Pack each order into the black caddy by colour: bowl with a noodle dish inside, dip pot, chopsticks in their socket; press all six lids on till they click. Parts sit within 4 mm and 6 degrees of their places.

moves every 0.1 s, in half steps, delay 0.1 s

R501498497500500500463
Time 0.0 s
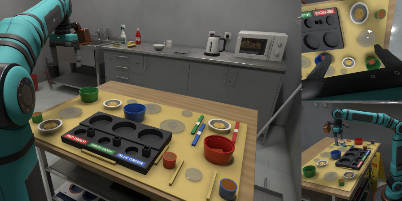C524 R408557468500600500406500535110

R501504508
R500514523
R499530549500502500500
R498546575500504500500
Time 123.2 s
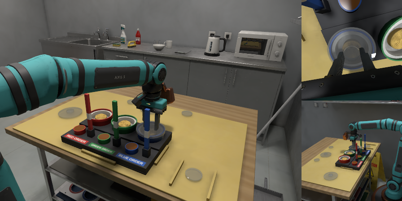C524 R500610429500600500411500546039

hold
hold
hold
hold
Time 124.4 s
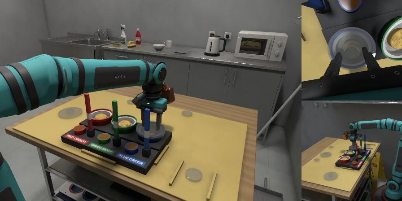C524 R500609429500600500411500546052

hold
R497480499
R497460504
R498452526
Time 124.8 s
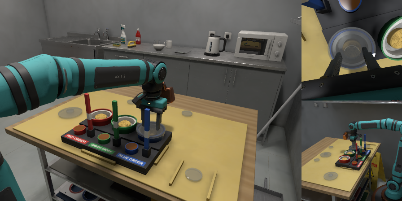C524 R500608429500600500411500546052

R499458555
R500478592
R501494619500500500506
R500508635
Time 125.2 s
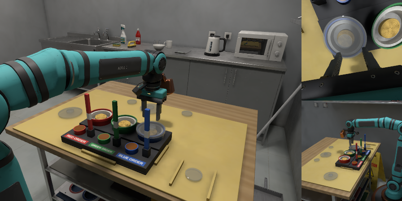C524 R500602439500600500411500546052

R498514640
R498518640
R498520640
R498520640
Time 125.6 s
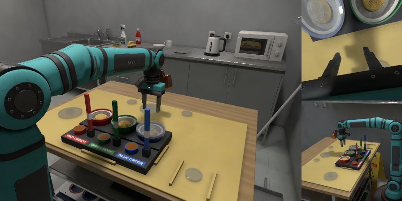C524 R500605462500600500411501546058

R498520640
R500520640
R500522640
R500528635
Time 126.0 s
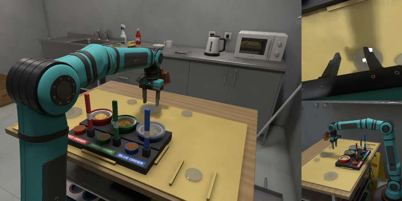C524 R500608485500600500411501546058

R498534627
R499540599
R498542571
R499530537
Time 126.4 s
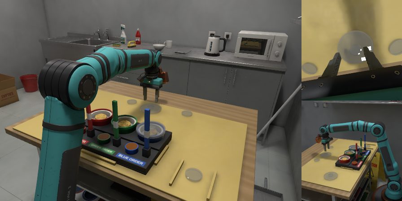C524 R500614505500600500411501546058

hold
hold
R499498498
hold
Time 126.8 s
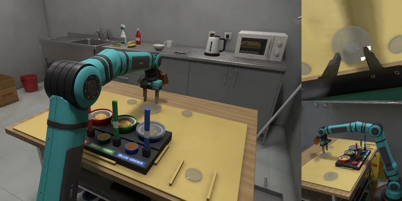C524 R500617508500600500411500546058

hold
hold
hold
R501498497
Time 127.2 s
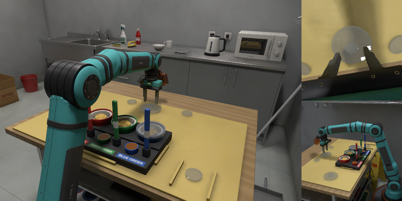C524 R500618508500600500411500546058

hold
hold
R499516498
R499536498
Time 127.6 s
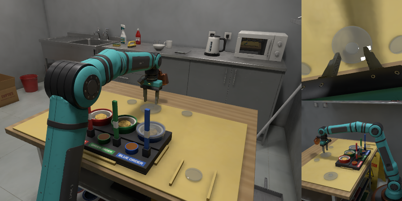C524 R501618508500600500411500546058

R499546498
R499542498
R499526498
hold
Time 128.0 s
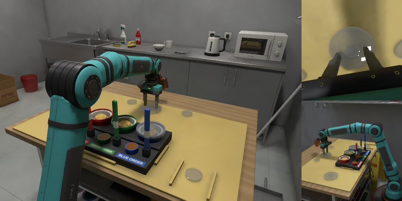C524 R501625508500600500411500546058

hold
hold
R499498498500500500479
hold
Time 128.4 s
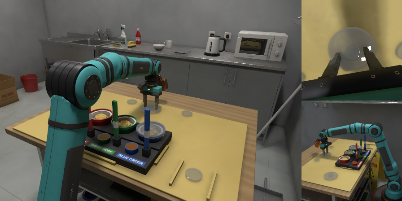C524 R501626508500600500411500546058

hold
hold
hold
hold
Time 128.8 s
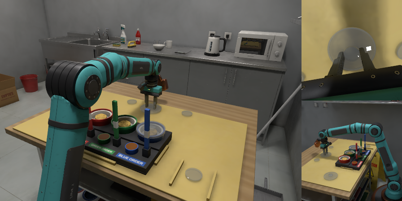C524 R501626508500600500411500546039

R499474498
R496448493
R488416472
R476402445
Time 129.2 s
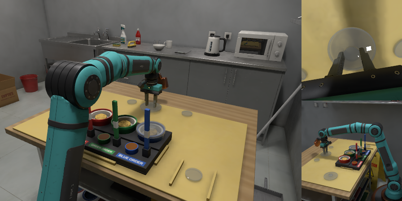C524 R500622508500600500411500546039

R461410412
R449430389
R442452375
R439466369
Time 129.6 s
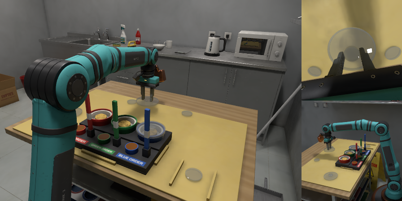C524 R494608494500600500411500546039

R438474368
R439478365
R439478365
R438480363
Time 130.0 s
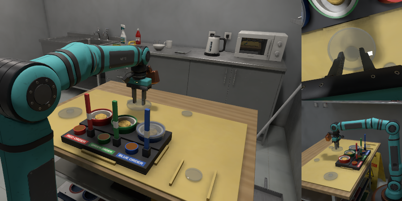C524 R486604475501600500411500546039

R439484365
R441494373
R453508396
R465520424
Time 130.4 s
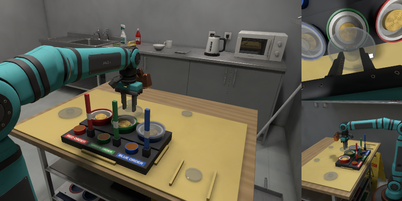C524 R475602451501600501411500546039

R480520456
hold
hold
hold
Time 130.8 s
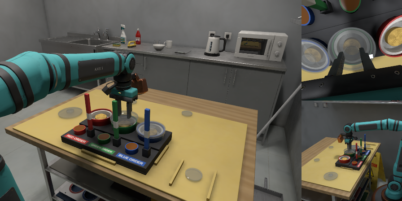C524 R471605444500600500411500546039

hold
R499510498
R499520498
R499530498
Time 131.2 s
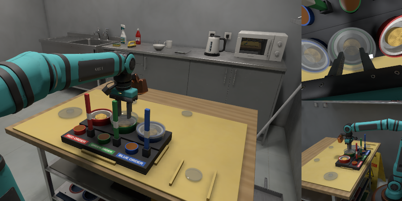C524 R471606444500600500411500546039

R499530498
R499530498
R499530498
R499530498
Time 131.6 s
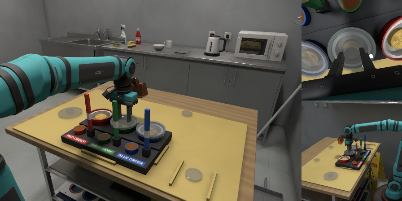C524 R471610444500600500411500546039

hold
R499518498
R499508498
R499498498
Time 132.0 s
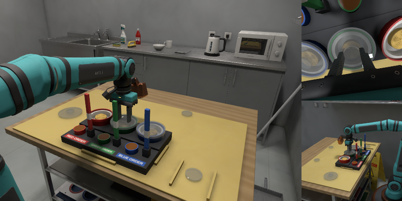C524 R471610444500600500411500546039

R499490498
R501488497
hold
hold
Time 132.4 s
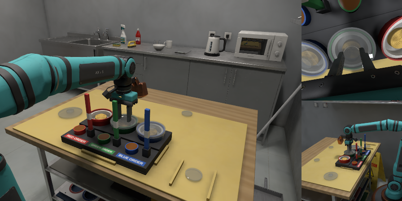C524 R471609444500600500411500546039

R499494498
hold
hold
hold
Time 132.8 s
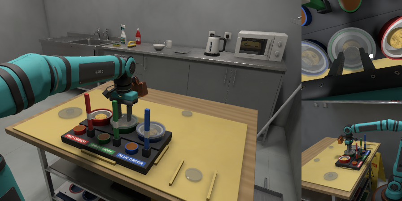C524 R471609444500600500411500546039

R499500498
R499504498
R499506498
R499502498500500500513
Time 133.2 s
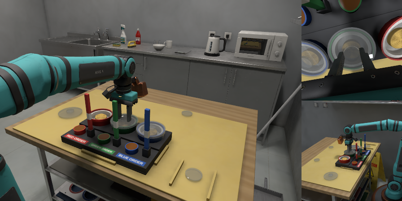C524 R471609444500600500411500546039

hold
hold
hold
hold
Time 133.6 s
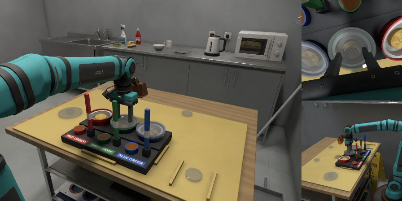C524 R471609444500600500411500546052

hold
R499480498
R494460501
R473450514
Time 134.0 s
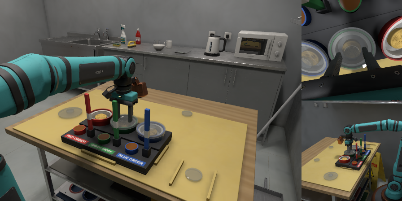C524 R471608444500600500411500546052

R448454529
R417472549
R393486564500500500506
R379500571
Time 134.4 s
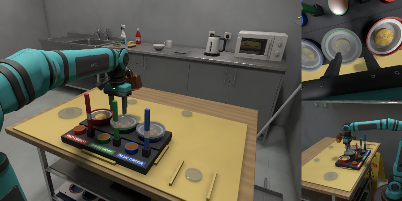C524 R463602449501600500411501546052

R374506574501500502500
R374510574
R375512576
R375512576
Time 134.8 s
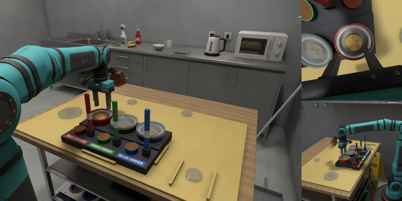C524 R443603461501600500411501546058

R375512576
R374512574
R374512574
R376514573
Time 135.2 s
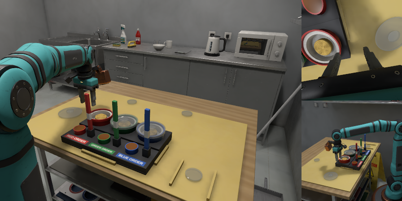C524 R425605472501600500411501546058

R376518575
R382530572
R392544565
R421552547
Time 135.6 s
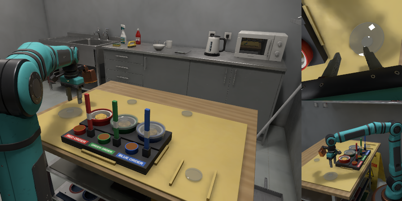C524 R402609486501600500411501546058

R449554528
R477538512
hold
hold
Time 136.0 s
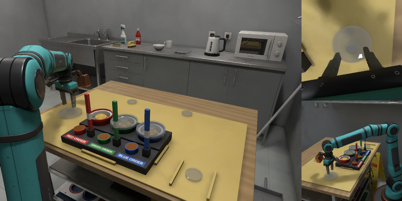C524 R393617491500600500411500546058

hold
hold
hold
hold
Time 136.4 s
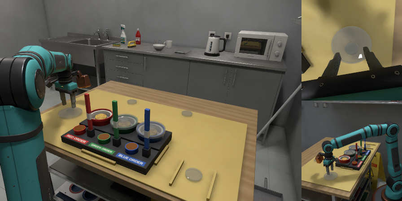C524 R393618491500600500411500546058

R504498498
hold
hold
hold
